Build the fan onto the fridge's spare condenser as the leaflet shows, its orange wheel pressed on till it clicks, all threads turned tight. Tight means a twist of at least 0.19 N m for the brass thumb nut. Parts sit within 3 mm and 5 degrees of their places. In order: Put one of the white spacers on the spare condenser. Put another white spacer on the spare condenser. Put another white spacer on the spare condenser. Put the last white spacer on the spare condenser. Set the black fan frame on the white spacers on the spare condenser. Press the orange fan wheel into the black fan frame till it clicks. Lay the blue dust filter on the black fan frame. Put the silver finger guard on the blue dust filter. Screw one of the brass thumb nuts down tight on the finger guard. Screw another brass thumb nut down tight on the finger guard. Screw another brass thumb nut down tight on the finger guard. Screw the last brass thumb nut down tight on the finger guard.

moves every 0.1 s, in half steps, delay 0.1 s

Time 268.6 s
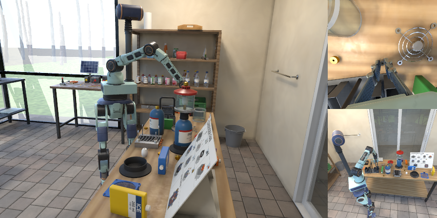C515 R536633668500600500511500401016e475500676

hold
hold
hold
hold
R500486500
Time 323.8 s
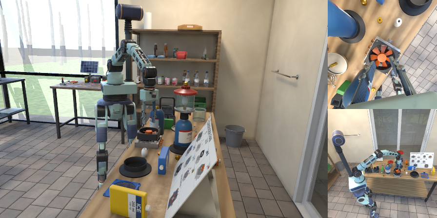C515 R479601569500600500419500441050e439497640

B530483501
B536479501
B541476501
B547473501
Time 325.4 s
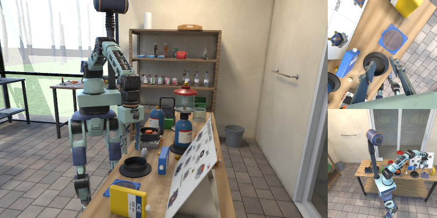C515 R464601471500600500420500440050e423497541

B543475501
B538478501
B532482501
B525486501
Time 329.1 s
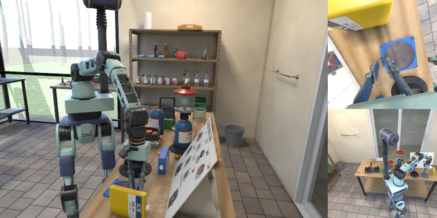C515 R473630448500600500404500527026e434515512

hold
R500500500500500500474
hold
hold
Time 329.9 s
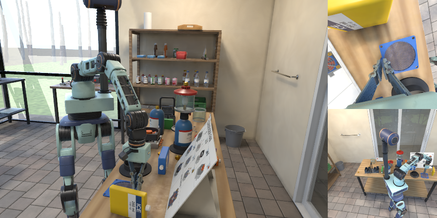C515 R473632448500600500404500527005e434515512

hold
R500486500
R500470502500498500500
R498448516500488500500
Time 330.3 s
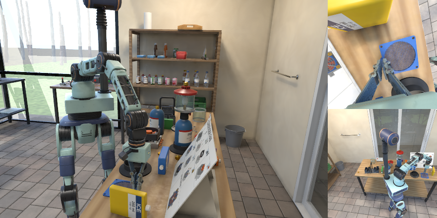C515 R473631448500600500404500527005e434514512

R496436536500476502500
R496436560500458502500
R494450580502442502500
R492466592502434502500
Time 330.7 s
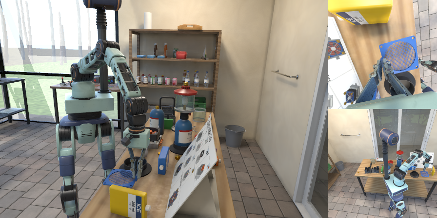C515 R473618456500600499400500509005e432499517

R492478596502432502500
R492484596502430502500
R494486596502430502500
R492486596502432502500
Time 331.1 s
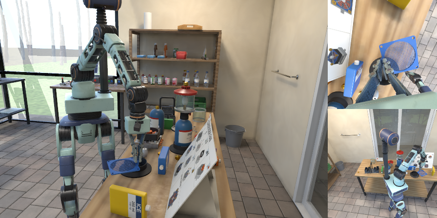C515 R471612476500600499409500458005e428483525

R492486596502432500500
R492484596502430500500
R492484594502432502500
R494484596502430502500
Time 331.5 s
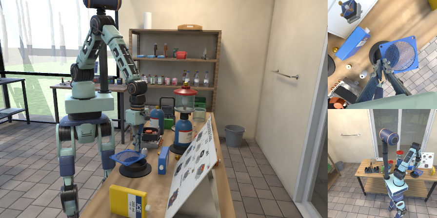C515 R469609497501600499442499418005e424472533

R494484596502432502500
R492486594502432502500
R492486596502432500500
R492486596502432500500
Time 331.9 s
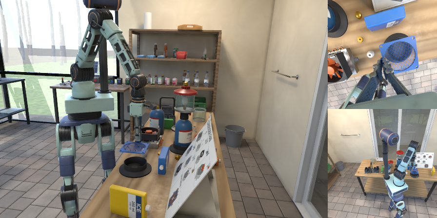C515 R467606518500600499492499400005e420465540

R492484594502432502500
R494486596502432502500
R494486594502432500500
R492488594500432500500
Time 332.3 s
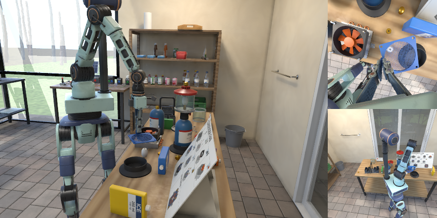C515 R466602539500600500543500410005e417460548

R492490596500432500500
R494492598502432502500
R494494594502432502500
R494496588502436500500
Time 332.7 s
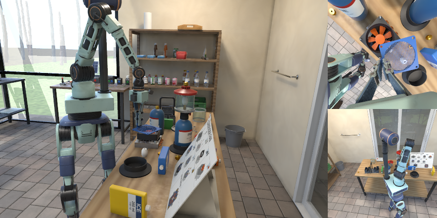C515 R464600561500600499583500444005e416456554

R492500578502444500500
R496510552502464500500
R498520526502482500500
R500516508500494500500
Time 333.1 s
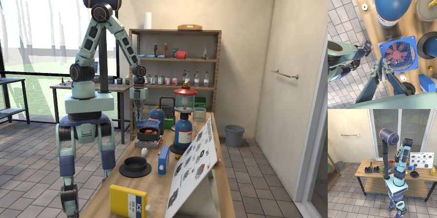C515 R462600577500600500598500481005e419456558

R500508502
hold
hold
hold
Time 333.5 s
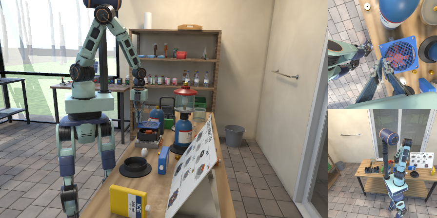C515 R462603578500600500599500484005e421458559

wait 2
R500502490
R498502482
R498502480
R498502482
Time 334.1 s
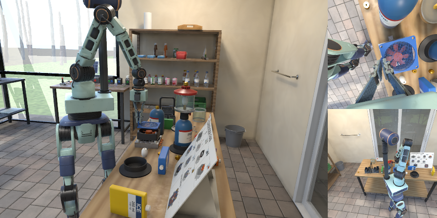C515 R462603576500600500599500484005e421458558

hold
R500500496
hold
hold
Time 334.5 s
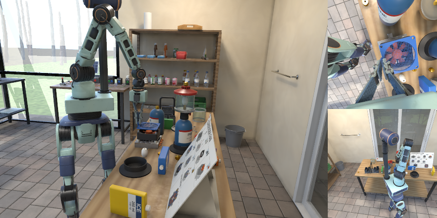C515 R462603573500600500599500484005e420458556

hold
R500504500
R500510500
R500512500
R500510500
R500510500
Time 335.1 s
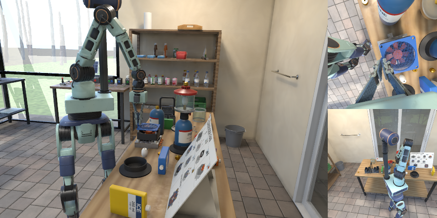C515 R462605573500600500599500484005e422459556

R500510500
R500510500
R500510500
R500510500
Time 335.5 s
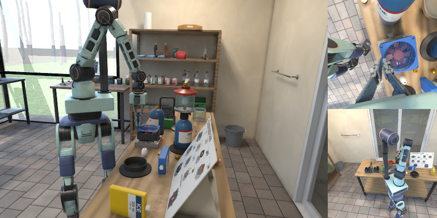C515 R462607573500600500599500484005e424460556

R500510500
R500510500
R500510500
hold
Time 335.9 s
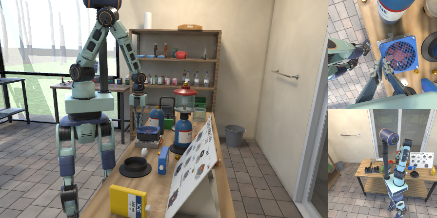C515 R462610573500600500599500484005e426461557

R500500500
hold
hold
hold
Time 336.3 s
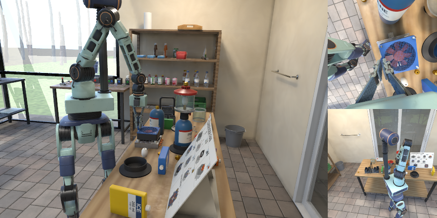C515 R462610573500600500599500484005e427461556

hold
hold
R500500500500500500514
R500500502
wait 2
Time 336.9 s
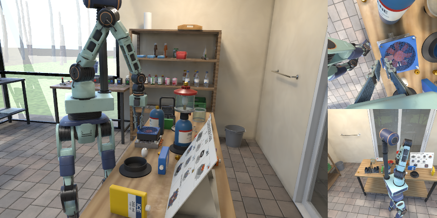C515 R462610573500600500599500484020e427461557

hold
hold
R500486500
R500468500
R500442498
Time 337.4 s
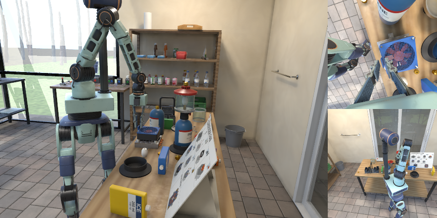C515 R462608574500600500599500484020e426461557

R500420498
R500410500
R498414500
R500434500
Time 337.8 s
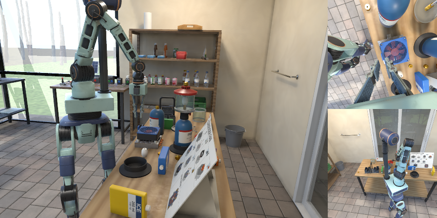C515 R462591573501600499599499484020e411453558

R500460500
R502482500
hold
hold
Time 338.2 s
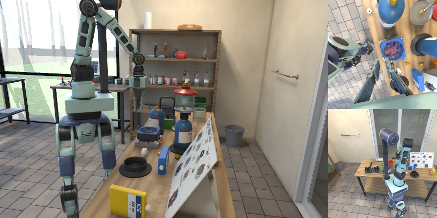C515 R462583573500600500599500484020e402449563

hold
B495503500
B486508500
B475514500
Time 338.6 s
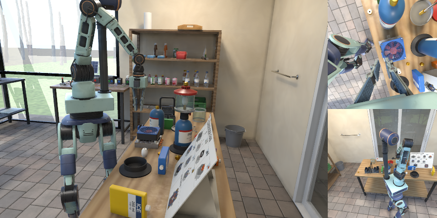C515 R462583575500600500599500484020e403449564

B465519500
B457523500
B451527500
B446530499
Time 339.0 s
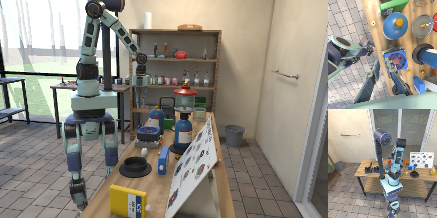C515 R465583593500600500599500484020e405449579

B445531499
B443532500
B445530500
B447529500
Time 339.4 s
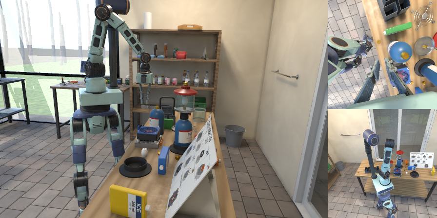C515 R469583621500600500599500484020e409449607

B452527500
B459523500
B466519499
B476513499
